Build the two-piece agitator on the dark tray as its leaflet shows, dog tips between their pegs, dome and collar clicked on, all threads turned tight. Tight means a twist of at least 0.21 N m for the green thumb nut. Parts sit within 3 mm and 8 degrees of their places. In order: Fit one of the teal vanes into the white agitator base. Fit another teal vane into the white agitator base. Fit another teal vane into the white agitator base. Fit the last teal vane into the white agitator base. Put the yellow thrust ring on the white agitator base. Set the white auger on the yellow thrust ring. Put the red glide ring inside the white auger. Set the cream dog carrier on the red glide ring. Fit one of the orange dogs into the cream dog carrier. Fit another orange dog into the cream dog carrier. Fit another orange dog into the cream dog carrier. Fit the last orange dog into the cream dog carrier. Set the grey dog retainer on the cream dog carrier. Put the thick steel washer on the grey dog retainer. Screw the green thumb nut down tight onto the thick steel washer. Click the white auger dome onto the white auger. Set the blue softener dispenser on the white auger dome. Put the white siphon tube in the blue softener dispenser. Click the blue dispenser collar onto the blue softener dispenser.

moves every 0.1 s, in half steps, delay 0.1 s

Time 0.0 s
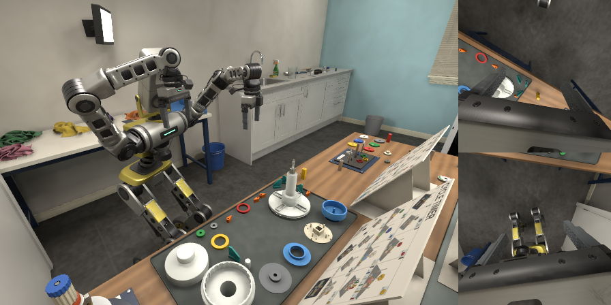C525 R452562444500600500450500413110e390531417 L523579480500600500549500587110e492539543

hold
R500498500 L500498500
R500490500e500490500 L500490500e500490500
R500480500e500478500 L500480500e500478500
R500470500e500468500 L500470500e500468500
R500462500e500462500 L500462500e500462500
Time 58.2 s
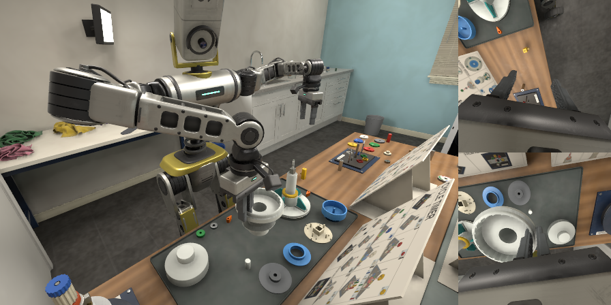C525 R508591354500600499429499429009e439516344 L583577479500600500480500598070e561530547

R557460586e566474523
R557460586e567474529
R557458586e569476534
R557458586e568476539
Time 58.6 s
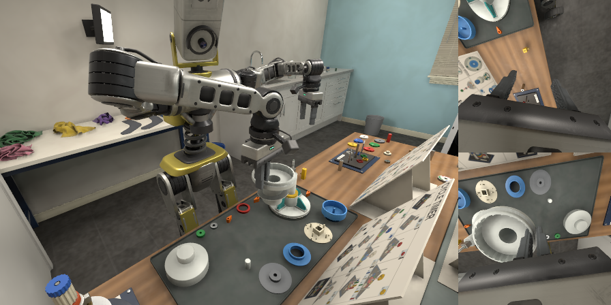C525 R520582373499600499430499429009e454510349 L583577479500600500480500598070e561530547

R555460586e568480543
R557460586e565480547
R557458586e565482554
R555460584e562484558
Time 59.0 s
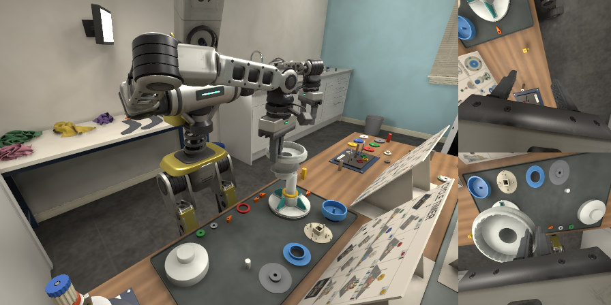C525 R532573391499600499429499429009e470505359 L583577479500600500480500598070e561530547

R550468579e553488556
R537492558e541500540
R521516532e525510521
R510520510e511510506
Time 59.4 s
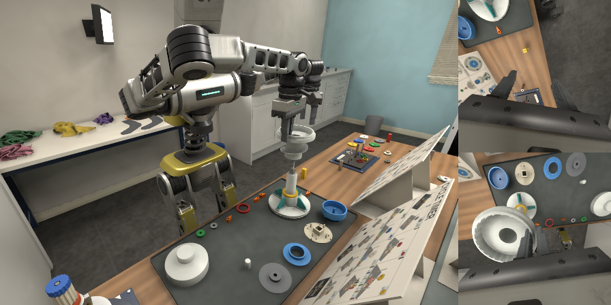C525 R543568408499600499430499429009e482503371 L583577479500600500480500598070e561530547

Re502504500
hold
R498498500502500500500
R500500500
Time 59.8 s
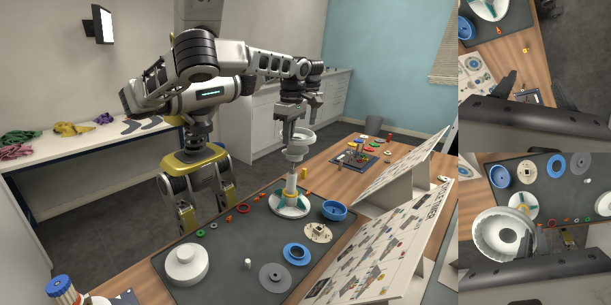C525 R544570409500600499430499429009e483504372 L583577479500600500480500598070e561530547

R500514500
R500530500500500498500
R498548500
R500558500
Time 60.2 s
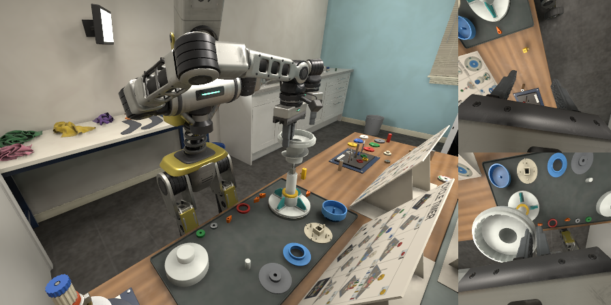C525 R544574409500600500430500429009e484506371 L583577479500600500480500598070e561530547

R500552500
R500536500
R500522502
R500516502
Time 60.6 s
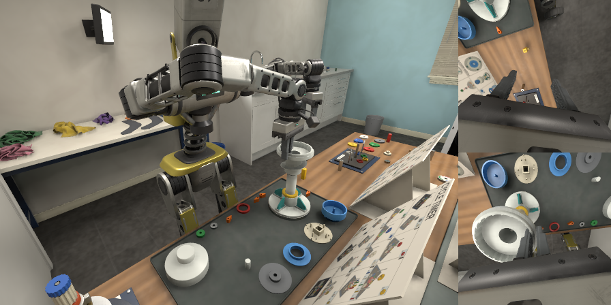C525 R544584409500600499429500429009e486511370 L583577479500600500480500598070e561530547

R500514500
R500512500
R500506500
hold
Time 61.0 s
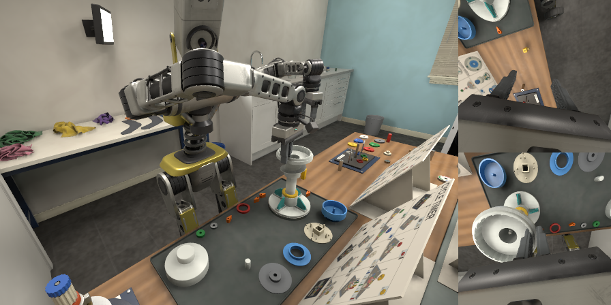C525 R544588409500600499429500429009e486513370 L583577479500600500480500598070e561530547

hold
R500516500
R500536500e507512503
R500552502
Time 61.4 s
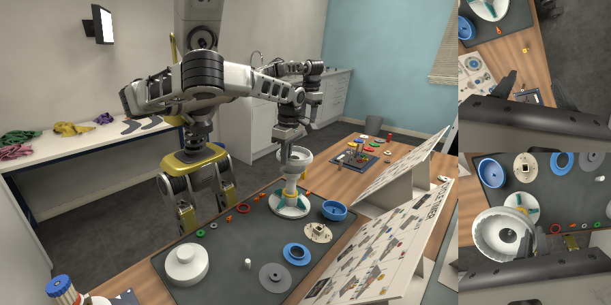C525 R544589409500600499429500429009e487513370 L583577479500600500480500598070e561530547

R500556502
R500552500
R500544500
R500532500
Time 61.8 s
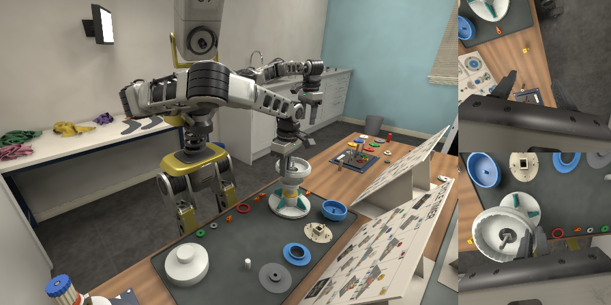C525 R544601409500600499429499429009e489519371 L583577479500600500480500598070e561530547

R500520500
R500508500
hold
hold
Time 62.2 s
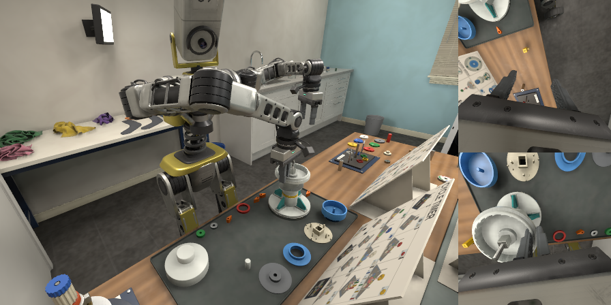C525 R544606409500600499429500429009e490522371 L583577479500600500480500598070e561530547

R500502502500500500515
hold
hold
hold
R500486498
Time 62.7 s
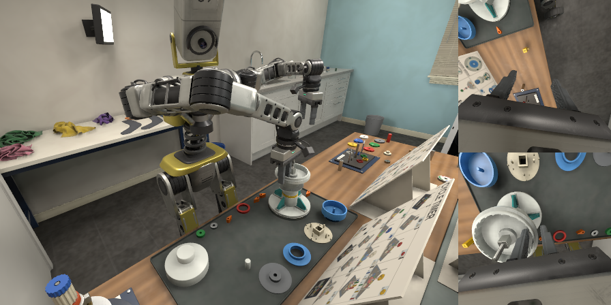C525 R544606409500600499429500429024e490522371 L583577479500600500480500598070e561530547

R500464498
R500446500
R500438500
R498434500500500500540
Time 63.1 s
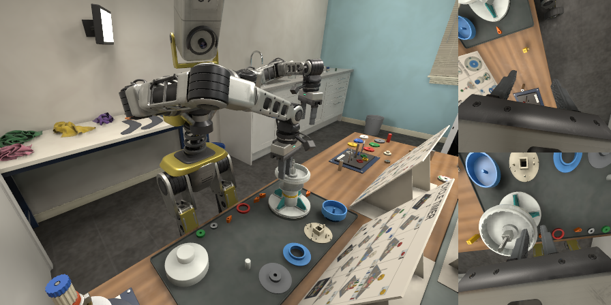C525 R544599409500600499429500429024e489518371 L583577479500600500480500598070e561530547

R496432501500500500540e486460501
R478460505500500502530
R447510511
R424550516502500500500
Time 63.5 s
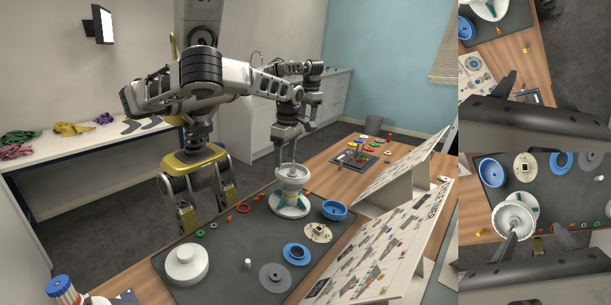C525 R542587410500600499429500429072e485511370 L583577479500600500480500598070e561530547

R415566516
R416572518
R422578519
R432586515e510524500
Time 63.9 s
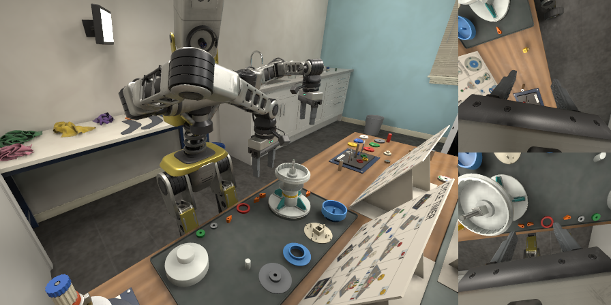C525 R525600413501600500429501429072e481512365 L583577479500600500480500598070e561530547

R441592512
R455598510
R469600507
R482590504
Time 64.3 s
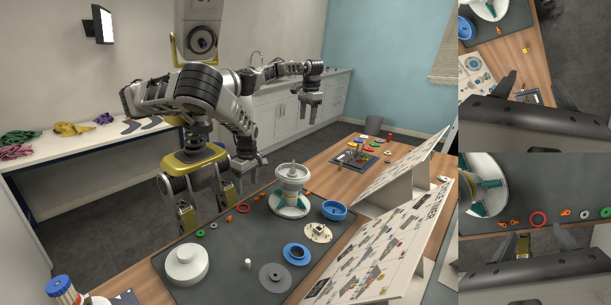C525 R513617416500600500429500429072e485520365 L583577479500600500480500598070e561530547

R492568502
R498542500e502544498
R500518500e497526495
Re497508497
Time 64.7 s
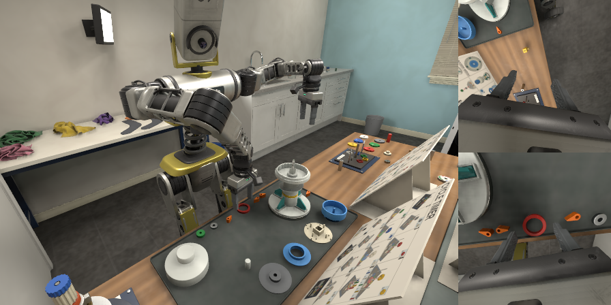C525 R509635416500600500429500429072e488533366 L583577479500600500480500598070e561530547

hold
hold
R500512500
R500524498e498528498
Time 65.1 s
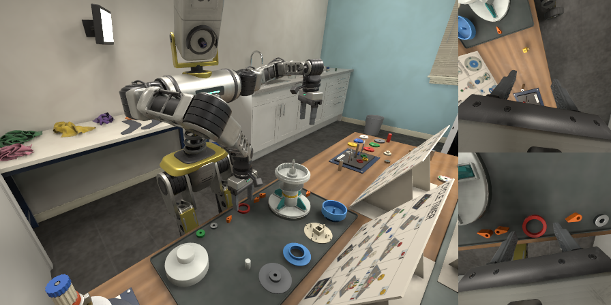C525 R509636416500600500429500429072e487534366 L583577479500600500480500598070e561530547

R500528500500500502500e495536495
R500524500e492534493
R500514500
hold
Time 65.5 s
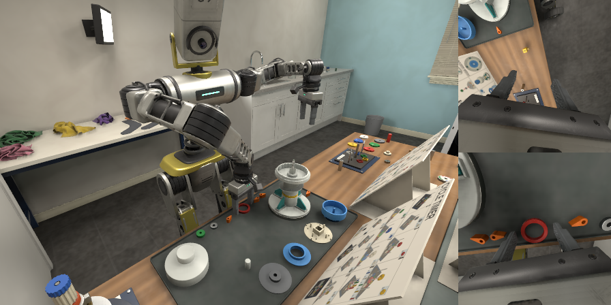C525 R509641416500600500429500429072e486540365 L583577479500600500480500598070e561530547

hold
R500500500500500500460
R500500500500500500460
R500500500500500500460
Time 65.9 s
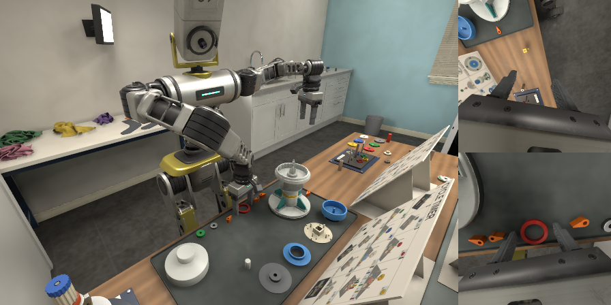C525 R509642416500600500429500429057e486541365 L583577479500600500480500598070e561530547

R500500500500500500490
R500496500500500500490
R500476500500500500490
R500454500
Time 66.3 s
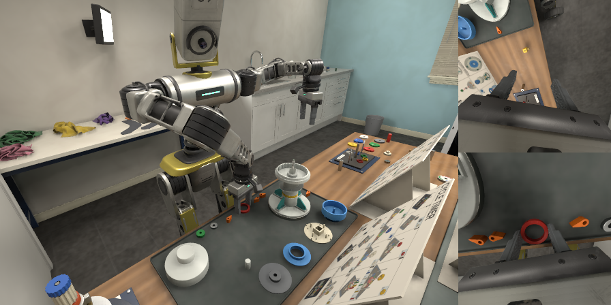C525 R509641416500600500429500429051e486541365 L583577479500600500480500598070e561530547

R502430500
R506412501
R516400501
R527396502
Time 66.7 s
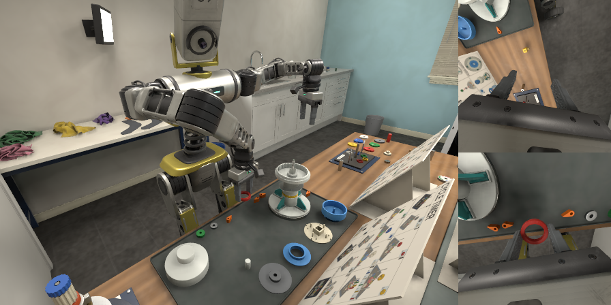C525 R510624416500600500429500429051e484531363 L583577479500600500480500598070e561530547

R542400503
R556406502
R572416503
R583428505
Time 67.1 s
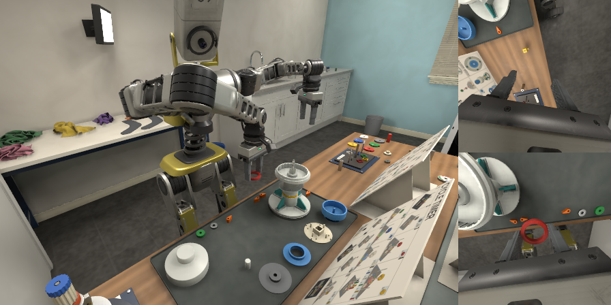C525 R520603417500600500429500429051e482518363 L583577479500600500480500598070e561530547

R593440507
R599448505
R597452506
R591460505
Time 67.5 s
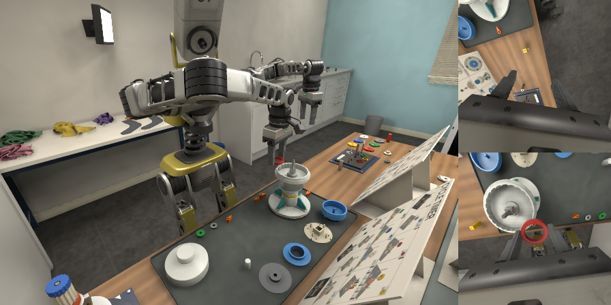C525 R541590418499600501429500429051e488516370 L583577479500600500480500598070e561530547

R566488504
R539514502
R518518498
R506508499
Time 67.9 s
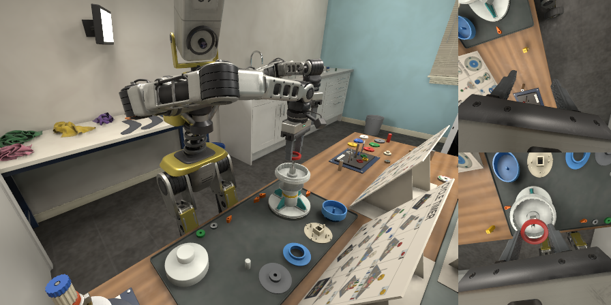C525 R553588419499600500430500429051e494519379 L583577479500600500480500598070e561530547

R502500500500500498500e498490502
R500500500e498492500
hold
hold
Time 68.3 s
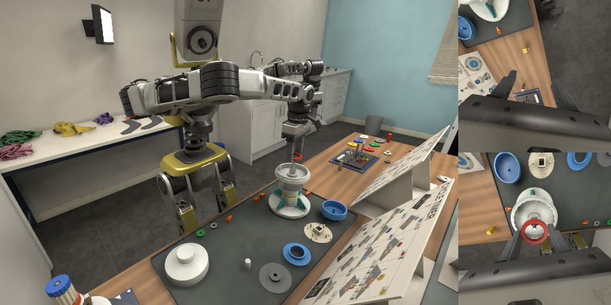C525 R553589419500600500430500429051e495519380 L583577479500600500480500598070e561530547

R500514502
R500530502498500502500
R500550502
R502560502
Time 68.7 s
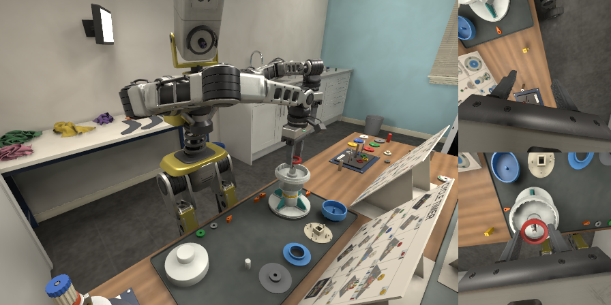C525 R553592419499600500430499429051e495521380 L583577479500600500480500598070e561530547

R500552500
R500538500
R500526500
R500516500
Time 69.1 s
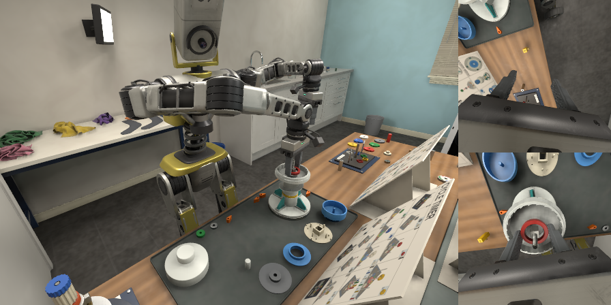C525 R554604419499600500430499429051e497527381 L583577479500600500480500598070e561530547

R500512500
R500514500
R500510500
hold
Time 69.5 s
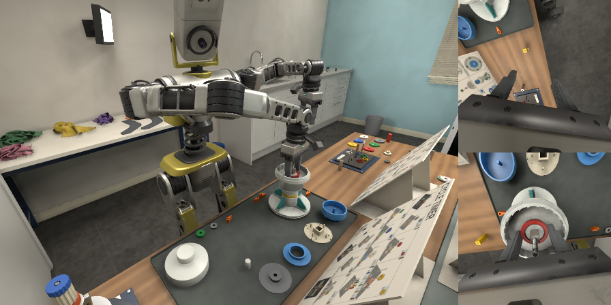C525 R554606419499600500430499429051e497529381 L583577479500600500480500598070e561530547

hold
R500502500500500500510
R500502500500500500509
hold
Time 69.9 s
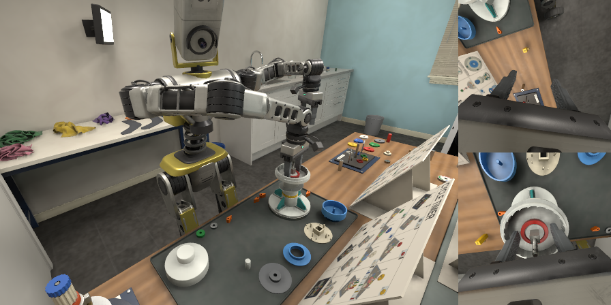C525 R554607419499600500430499429060e497529381 L583577479500600500480500598070e561530547

hold
R500488500
R500468500
R498448500500500500510 L498502490500498500460
R496434499 L496508470500496500500
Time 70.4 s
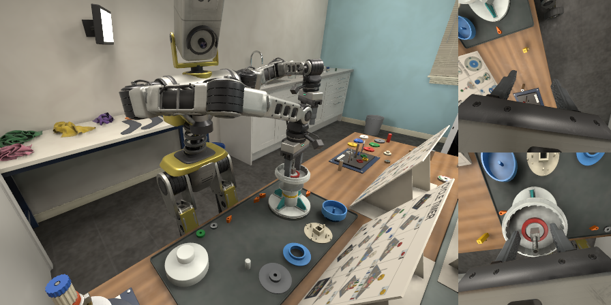C525 R554605419499600500430499429060e497527381 L583577479500600500480500598070e561530547

R482428494500502500500 L492514444500494500500
R458426484500504500500 L490518422500492500500
R431438476500506500500e448444450 L487520409500490500500
R412462472500506500500e439452443 L485522401500488500500
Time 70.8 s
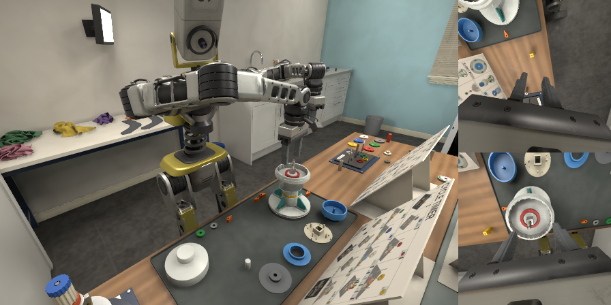C525 R549588418500600499429499430070e492518376 L581580468500600500476500597030e571533539

R403480467500506502500e432464441 L485524399498488500500
R399488466500508502500e426470442 L485524399498488500500
R397488467502508502500e423474447 L485524401500488500500
R397488467500508502500 L485524401500488500500
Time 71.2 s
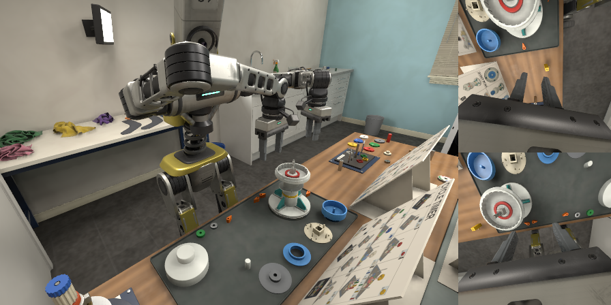C525 R529582411500600500425500434070e478509364 L578585446500600500467500595030e585540517

R399490466500508502500 L487524399498488500500
R399490466500508500500 L487524401498488498500
R399490466500508500500 L485524401500488498500
R401490468500508502500e400494470 L485526401500488500500e498512402
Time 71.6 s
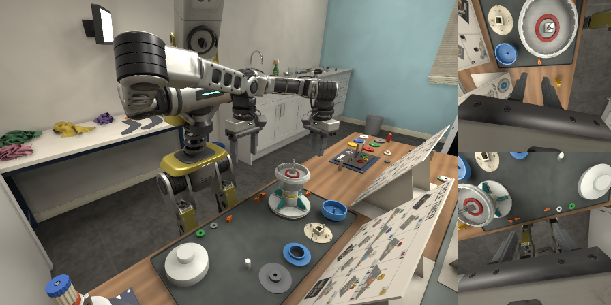C525 R510580405500600500422500438070e459505353 L576590427499600500460500592030e590546494

R417492473500506502500e410496480 L487530402498488500500
R436492479500506502500e426500487 L488538404498488498500
R461496488 L489550412498490498500
R482500494 L491564420498492500500
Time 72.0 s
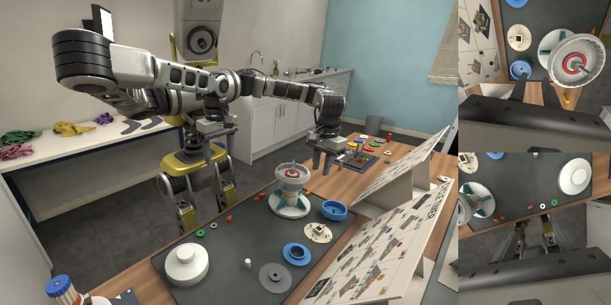C525 R489577398501600500418501442070e439504349 L572597403500600501450499587030e588549473

L494576432498492500500
L494586444498494500500
L495590458498496498500
L497594474500496498500
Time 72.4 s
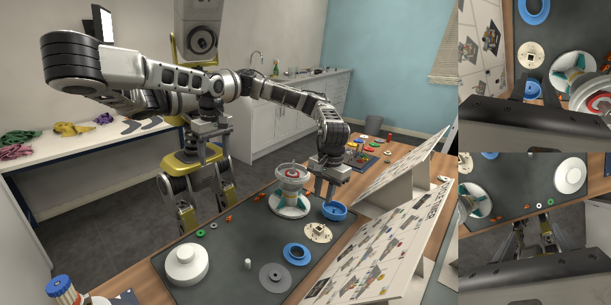C525 R487577397500600500418500443070e437504348 L570611389500600501445499584030e582556459

L501584485
L503564495498500500500
L502540500
hold
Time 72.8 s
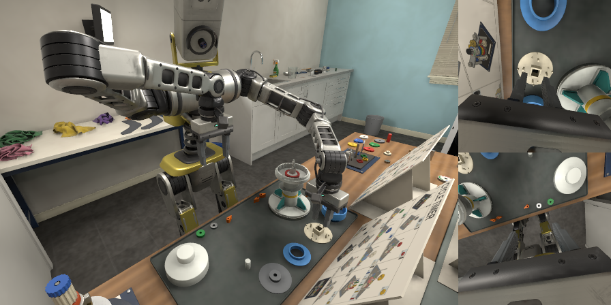C525 R487577397500600500418500443070e437504348 L569630384500600500444500583030e577563454

hold
hold
hold
L500512502
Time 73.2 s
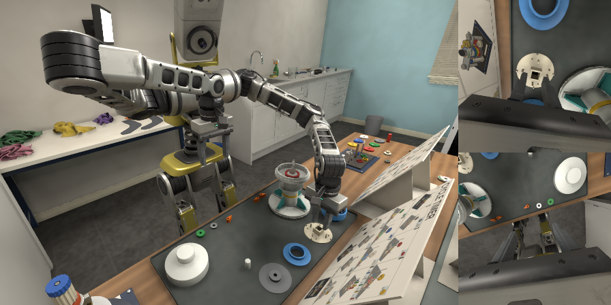C525 R487577397500600500418500443070e437504348 L569633384500600500444500583030e576564454

L498524502
L498526502
L500520500
L500518500
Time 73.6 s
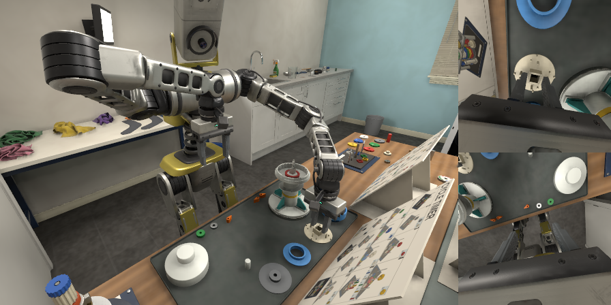C525 R487577397500600500418500443070e437504348 L569637384500600500444500583030e576566454

L498518500
hold
L500504500
hold
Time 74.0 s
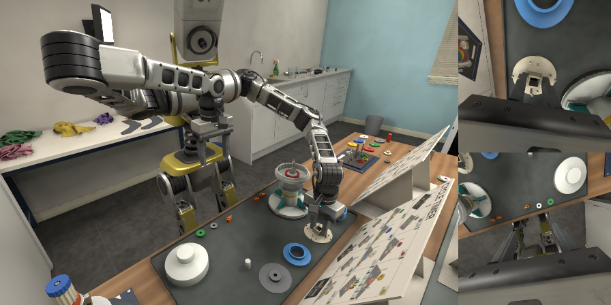C525 R487577397500600500418500443070e437504348 L569640384500600500444500583030e575567454

L500500500500500500470
hold
hold
hold
L500488500
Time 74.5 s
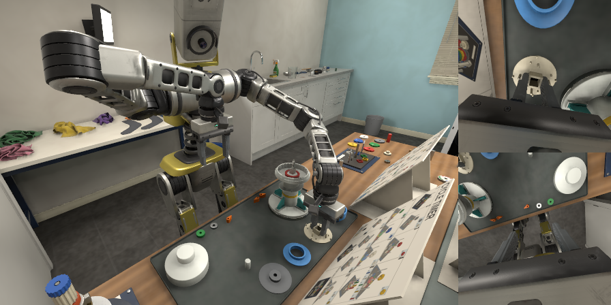C525 R487577397500600500418500443070e437504348 L569640384500600500444500583024e575567454

L500470500
L500448500
L500432500
L500418502
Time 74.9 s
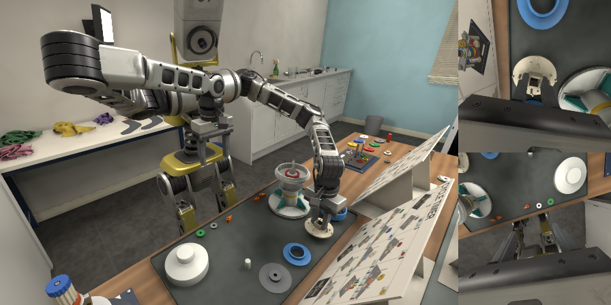C525 R487577397500600500418500443070e437504348 L569632384500600500444500583024e576565455

L497408505
L494402511
L492400518500498500500
L489404527
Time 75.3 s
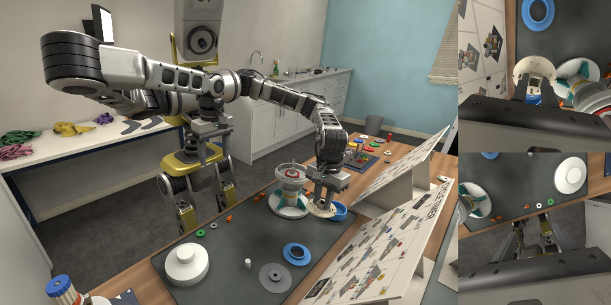C525 R487577397500600500418500443070e437504348 L568612386500600499444501583024e581556457

L485408534502498500500
L479418545502496502500
L474428561502494502500
L469442574500494500500
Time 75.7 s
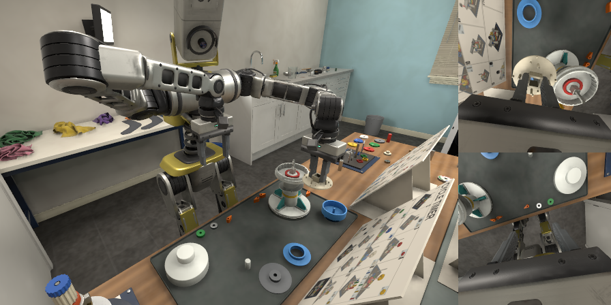C525 R487577397500600500418500443070e437504348 L564592394500600500441500581024e585548462

L465458583500494500500e521472559
L461470586502492502500e516474556
L463478584502492502500e511484553
L471498564e507498541
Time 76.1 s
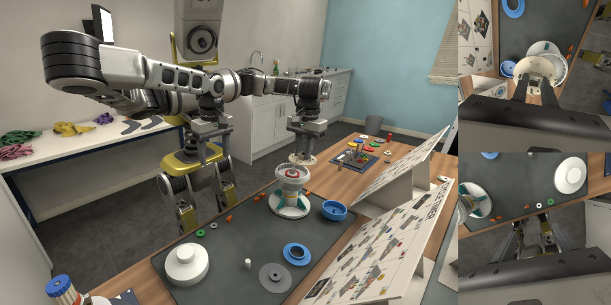C525 R487577397500600500418500443070e437504348 L558584410501600499438501578024e589543474

L483522534500498502500e504506528
L493530514e498512511
hold
hold
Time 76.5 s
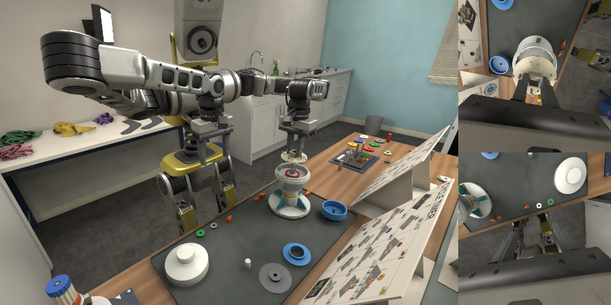C525 R487577397500600500418500443070e437504348 L554587419500600500436500577024e590544480

hold
hold
L502516500500498500500
L502532500
L500540500
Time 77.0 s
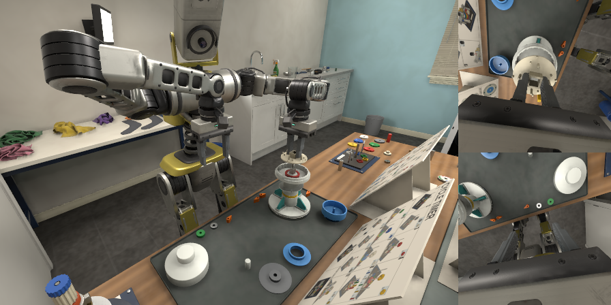C525 R487577397500600500418500443070e437504348 L554588419500600500436501577024e590545480

L500540500
L500530500
L500520500
L500514500
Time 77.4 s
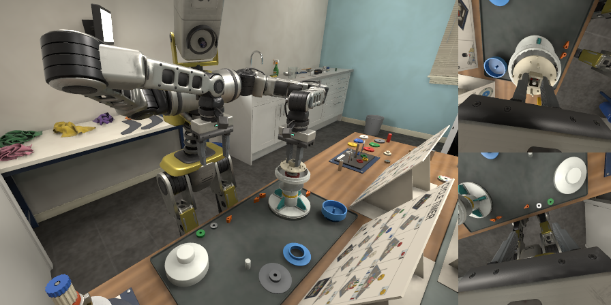C525 R487577397500600500418500443070e437504348 L554596419500600500436500576024e589548481

L500516500
L500518500
L500518500500498500500
L500516500500496500500
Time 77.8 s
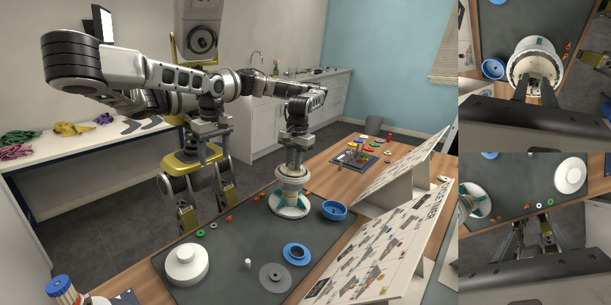C525 R487577397500600500418500443070e437504348 L554600419500600500436500576024e589550482

L500514500500494500500
hold
hold
hold
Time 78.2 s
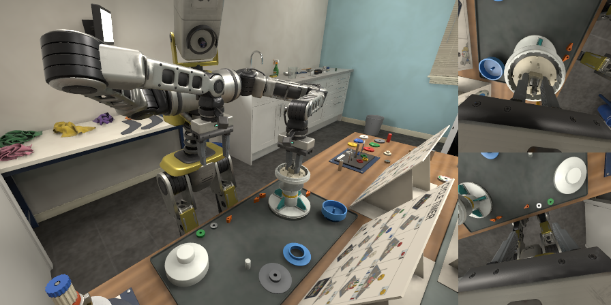C525 R487577397500600500418500443070e437504348 L554602419500600500433500574024e589551482

R494486491500502500500 L500500500500500500510
R483474477500506500500 L500496500500500500505
R466482454500514500500 L500478500
R451498433500520500500 L500456500
